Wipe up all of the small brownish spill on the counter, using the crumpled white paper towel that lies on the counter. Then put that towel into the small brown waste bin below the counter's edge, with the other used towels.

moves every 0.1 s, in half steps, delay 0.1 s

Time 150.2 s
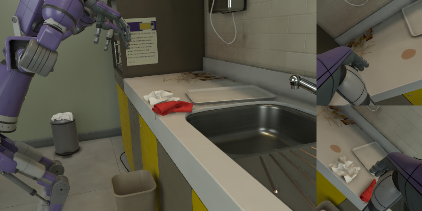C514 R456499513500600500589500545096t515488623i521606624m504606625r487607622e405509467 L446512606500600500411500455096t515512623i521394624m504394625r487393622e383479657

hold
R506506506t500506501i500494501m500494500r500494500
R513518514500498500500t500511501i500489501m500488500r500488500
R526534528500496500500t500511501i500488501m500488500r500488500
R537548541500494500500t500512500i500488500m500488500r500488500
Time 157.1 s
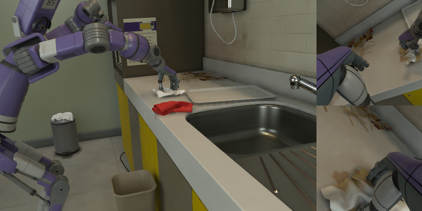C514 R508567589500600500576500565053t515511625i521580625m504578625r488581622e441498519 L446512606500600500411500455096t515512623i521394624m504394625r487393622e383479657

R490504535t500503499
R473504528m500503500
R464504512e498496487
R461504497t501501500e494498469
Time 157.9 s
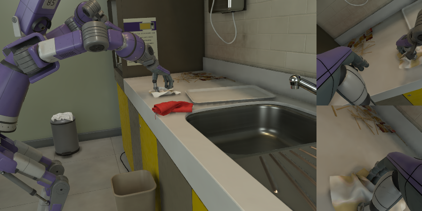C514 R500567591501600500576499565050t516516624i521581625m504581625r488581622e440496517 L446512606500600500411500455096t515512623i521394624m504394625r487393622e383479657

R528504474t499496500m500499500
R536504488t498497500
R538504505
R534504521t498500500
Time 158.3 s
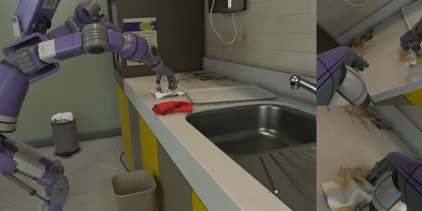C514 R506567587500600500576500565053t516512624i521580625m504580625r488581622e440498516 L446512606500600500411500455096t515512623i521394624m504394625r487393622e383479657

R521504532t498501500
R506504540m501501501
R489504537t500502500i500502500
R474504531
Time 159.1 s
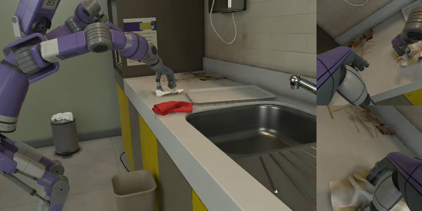C514 R504567597501600500576499565052t514514624i521581625m504581626r488581622e442497524 L446512606500600500411500455096t515512623i521394624m504394625r487393622e383479657

Rt502500501
Rm500499500
R497504501t502499501i500501500
R498494499504500505500t502495500i500504500m500503500r500503500
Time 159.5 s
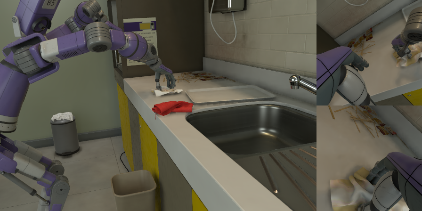C514 R504567597501600500576499565051t514515625i521580625m504581626r488581622e442497524 L446512606500600500411500455096t515512623i521394624m504394625r487393622e383479657

R501476498510500508500t502494500
R504456493516502509500r500503500
R504446484519504511500t499499500
R510458465516506509500
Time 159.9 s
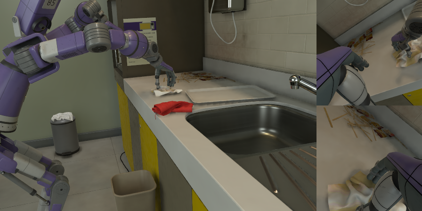C514 R504559596494599510577498564060t516509625i521584625m504584626r488584622e441497519 L446512606500600500411500455096t515512623i521394624m504394625r487393622e383479657

R517480445507510504500
R519502440502510501500
R516518447500510500500
R510532465
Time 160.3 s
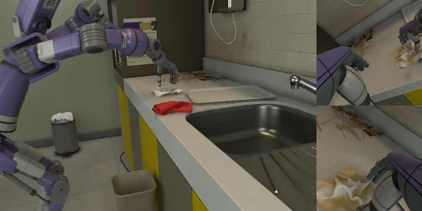C514 R507558586493599514580497560059t515510625i521584625m504584626r488584622e439498513 L446512606500600500411500455096t515512623i521394624m504394625r487393622e383479657

R504542484
R502542496
R500534500
R502520505
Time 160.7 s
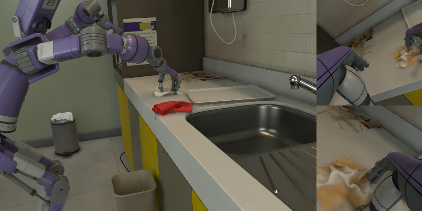C514 R508565583494599514581497558059t515510625i521584625m504584626r488584622e439501510 L446512606500600500411500455096t515512623i521394624m504394625r487393622e383479657

R504508514
R512506525
R522506535t501501500i500499500m500499500r500495500
R521506544500498500500r500494500
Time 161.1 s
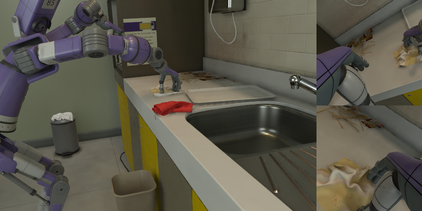C514 R509566586494599514581497558061t514508625i521584625m504584625r488584622e440502513 L446512606500600500411500455096t515512623i521394624m504394625r487393622e383479657

R511506550
R495504550500496500500
R479504546
R466506534500498500500
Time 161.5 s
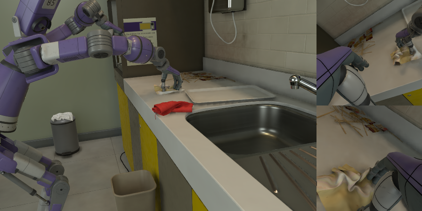C514 R511567595493599513580498560060t514508625i521583625m504582625r488579622e443503522 L446512606500600500411500455096t515512623i521394624m504394625r487393622e383479657

R455506519500498500500
R452506501i500499500r500499500
R455506482500498500500t502500500m500499500
R468506466500496500500i500498500r500498500
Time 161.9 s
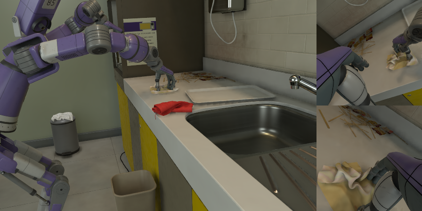C514 R501566597494599513579497561056t515512625i521583625m504583625r488578622e441498519 L446512606500600500411500455096t515512623i521394624m504394625r487393622e383479657

R485506453t501499500m500498500r500498500
R504506452i500498500m500498500r500498500
R523504458499498502500t498499500r500498500
R539504471499496502500m500498500
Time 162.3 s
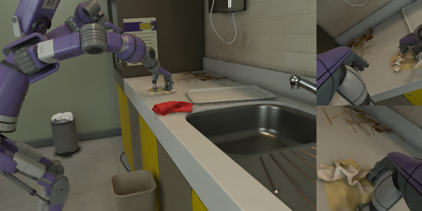C514 R500567589493599513579497562054t517512625i521581625m504581625r488576622e439498513 L446512606500600500411500455096t515512623i521394624m504394625r487393622e383479657

R547504485i500499500
R547504506500498500500r500499500
R542504523500498500500t499501500
R529504539500496500500i500499500
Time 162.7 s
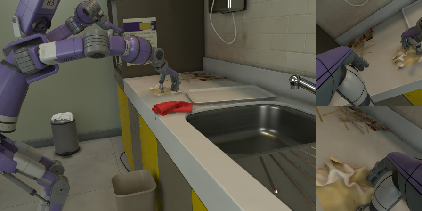C514 R510567589492599513577498563054t515510625i521580625m505578625r488575622e442504518 L446512606500600500411500455096t515512623i521394624m504394625r487393622e383479657

R515504547
R500504550
R485504549500498500500
R469504540500496500500
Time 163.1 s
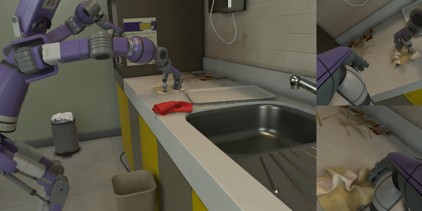C514 R512567597492599513576498564054t514510624i521579625m504578625r488574622e443505525 L446512606500600500411500455096t515512623i521394624m504394625r487393622e383479657

R458504527t501502500m500501500
R453504511500498500500r500499500
R451504494500498500500m500499500
R458504477500496500500t501500500i500499500
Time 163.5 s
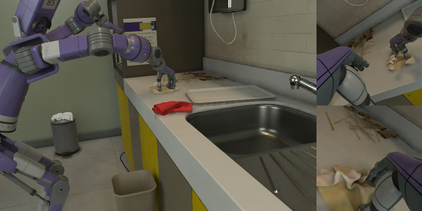C514 R502567601492599513575497566050t514514624i521579625m504580625r488574622e442500523 L446512606500600500411500455096t515512623i521394624m504394625r487393622e383479657

R471504461r500499500
R489504453t500499500i500498500m500499500
R506504451500498500500r500499500
R521504457500496500500t499499500m500499500r500499500
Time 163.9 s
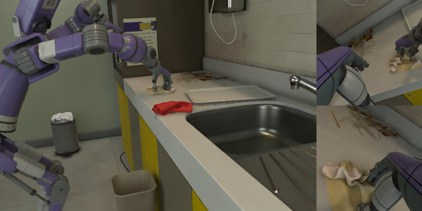C514 R499567592492599513574497567048t516515624i521578625m504578625r488573622e440499514 L446512606500600500411500455096t515512623i521394624m504394625r487393622e383479657

R537504466m500499500
R540504481499498502500t499500500m500499500
R534504492
R522504498500498500500
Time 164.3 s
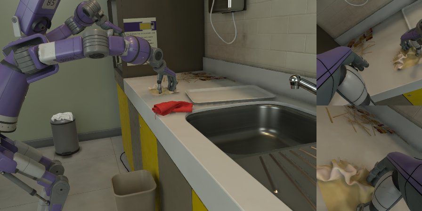C514 R506567588491599512573498569048t516514624i521577625m504577625r488572622e441503514 L446512606500600500411500455096t515512623i521394624m504394625r487393622e383479657

Ri500499500r500499500
hold
hold
hold
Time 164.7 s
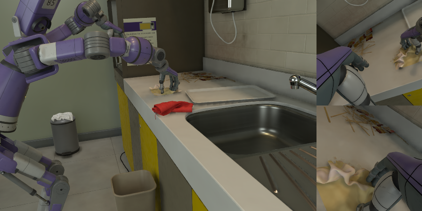C514 R508567588491599513572498569048t516513624i521577625m504576625r488571622e441504516 L446512606500600500411500455096t515512623i521394624m504394625r487393622e383479657

R511504506
R522504514m500500501
R528504532
R526504548
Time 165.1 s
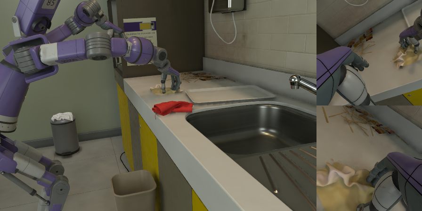C514 R511567591491599512572498569048t516513624i521576625m504575625r488571622e443506521 L446512606500600500411500455096t515512623i521394624m504394625r487393622e383479657

R511504563
R491504566t500502500i500499500
R471504557
R456504547r500499500
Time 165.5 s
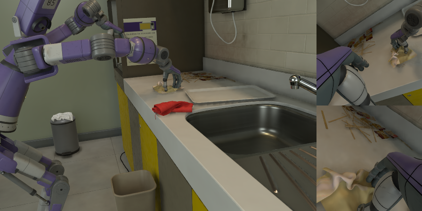C514 R511567601492599512572498569047t514514624i521576625m504575625r488571622e444506529 L446512606500600500411500455096t515512623i521394624m504394625r487393622e383479657

R443504525t501502500m500501500
R437504502
R448504474m500499500
R465504451i500499500
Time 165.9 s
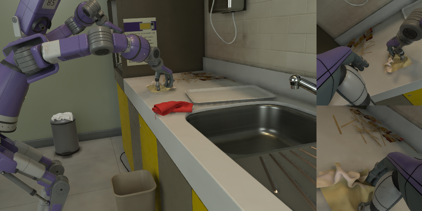C514 R500567604492599513572497569044t515517624i521576625m504576625r488570622e442499524 L446512606500600500411500455096t515512623i521394624m504394625r487393622e383479657

R489504437r500499500
R509504434
R527504439t499499500
R541504450t499500500
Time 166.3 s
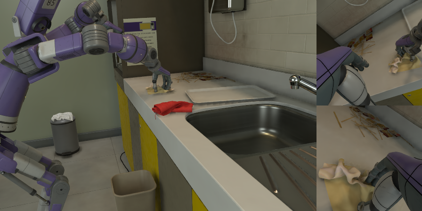C514 R499567593492599513572497569043t516517624i521575625m504575625r488569622e440499516 L446512606500600500411500455096t515512623i521394624m504394625r487393622e383479657

R554504473
R559504496
R550504525i500499500m499500500
R536504547
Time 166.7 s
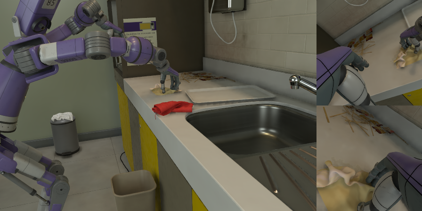C514 R510567589491599513572498569043t516516624i521575625m504574625r488569622e442504517 L446512606500600500411500455096t515512623i521394624m504394625r487393622e383479657

R518504563
R503504568m500501501
R486504567e503516536
R473504565e505532521
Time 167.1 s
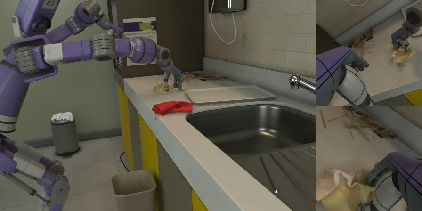C514 R512567603491599512572498569042t514516624i521574625m504573625r488569622e444508532 L446512606500600500411500455096t515512623i521394624m504394625r487393622e383479657

R462504557m500501501r500499500e502524505
R453504547e501504498
R442504527
R439504503t501501500
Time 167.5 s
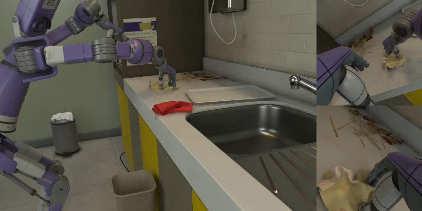C514 R505567611492599512572497569041t514517624i521574625m504573625r488569622e444510532 L446512606500600500411500455096t515512623i521394624m504394625r487393622e383479657

R449504472
R466504449
R483504436
R497504432
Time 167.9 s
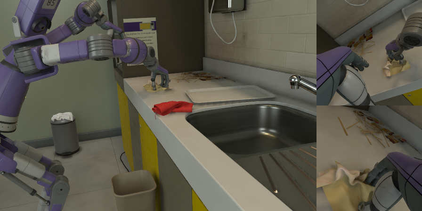C514 R496567605492599513572497569042t515518624i521574625m504575625r488568622e443506522 L446512606500600500411500455096t515512623i521394624m504394625r487393622e383479657

R506504430
R511504431
R511504431m500499500
R512504429
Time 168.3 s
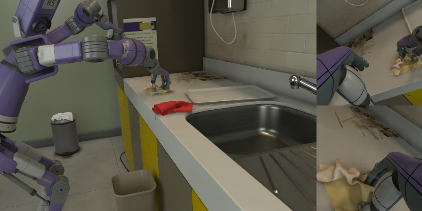C514 R498567590492599513572497569041t515518624i521574625m504575625r488568622e439507508 L446512606500600500411500455096t515512623i521394624m504394625r487393622e383479657

R511504431
R513504432m500499500
R513504432
R513504432
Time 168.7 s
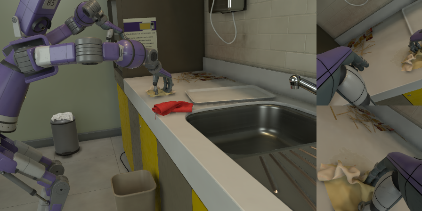C514 R500567576492599513572497569041t515518624i521574625m504574625r488568622e436508500 L446512606500600500411500455096t515512623i521394624m504394625r487393622e383479657

R512504429e481516464
R512504429
R513504432
R513504432
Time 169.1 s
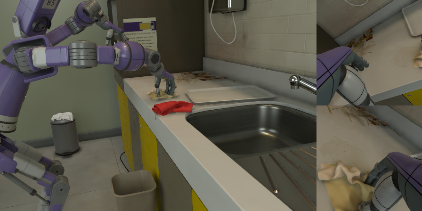C514 R502567564492599513572497569041t516518624i521574625m504574625r488568622e433510494 L446512606500600500411500455096t515512623i521394624m504394625r487393622e383479657

R513502432
R513502432
R510504441
R507504458i500499500
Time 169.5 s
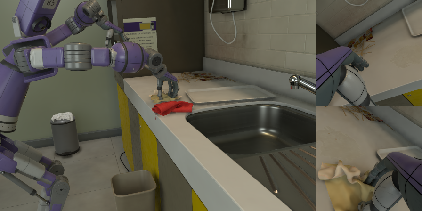C514 R505567550492599513572497569041t516518624i521574625m504574625r488568622e430511489 L446512606500600500411500455096t515512623i521394624m504394625r487393622e383479657

R503502479
hold
hold
Rm500499500
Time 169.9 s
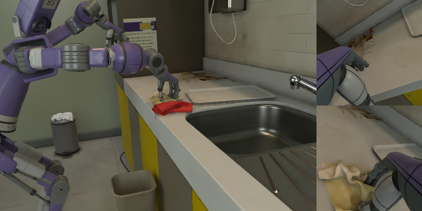C514 R505567546491599513572497569040t516518624i521573625m504574625r488568622e428512488 L446512606500600500411500455096t515512623i521394624m504394625r487393622e383479657

R501504498
R501504503
R499502518
R499502538
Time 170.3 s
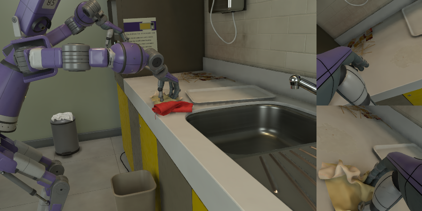C514 R505567547491599512572498569040t515518624i521573625m504573625r488568622e429512488 L446512606500600500411500455096t515512623i521394624m504394625r487393622e383479657

R502502563
R501502581r500499500
R500502591
R500502591
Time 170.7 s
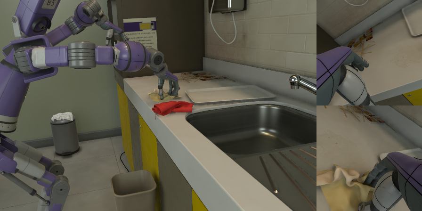C514 R506567562491599512572498569040t515517624i521573625m504572625r488568622e434510495 L446512606500600500411500455096t515512623i521394624m504394625r487393622e383479657

R502502592
R504502591
R509502587
R514504583
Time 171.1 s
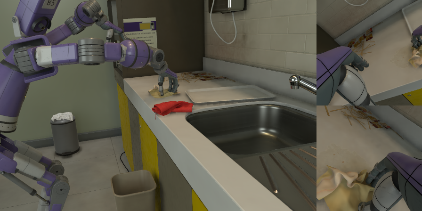C514 R506567578491599512572498569040t515517624i521573625m504572624r488567622e438509504 L446512606500600500411500455096t515512623i521394624m504394625r487393622e383479657

R519504577
R521504573
R516504566
R507504561
